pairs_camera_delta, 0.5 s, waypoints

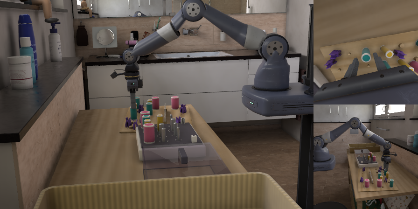R -108 1 1731, 3 97 23, -10 -23 97, 46. Base. Camera 1256, -3 -97 -23

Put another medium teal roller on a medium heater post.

position x=+0 y=+13 z=+3 | base forward=+0 left=+0 turn_left=+0.0
